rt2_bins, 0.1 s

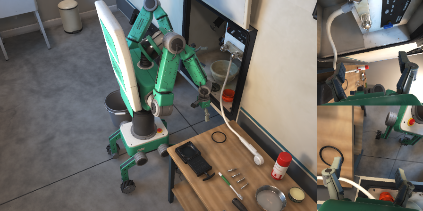R 294 -289 712, 0 0 -100, 0 100 0, 116. L 443 -38 936, 69 -73 0, 0 0 100, 116. Base. Camera -451 -1395 2037, 27 67 -69, 92 -39 -1

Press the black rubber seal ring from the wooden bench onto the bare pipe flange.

0 132 122 129 128 128 110 48 128 128 128 128 128 128 88 128 128 128
